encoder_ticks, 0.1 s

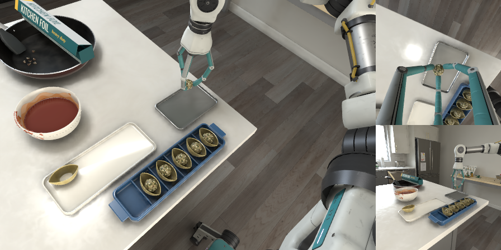R joints 126 51 -120 98 -72 83 55, 528 -234 73, 0 0 -100, -97 25 -1, 27, tips 0 -19 199, 18 10 199, -18 10 199. Torso joints 298. Base. Camera 235 261 656, 27 -51 -81, -77 -62 14
3487,2628,681,3158,1231,2998,2668,27,0,-19,199,18,10,199,-18,10,199,298,0,0,2048

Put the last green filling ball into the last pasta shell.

3475,2537,696,3142,1263,2976,2728,12,0,-14,198,13,7,198,-14,7,198,298,0,0,2048
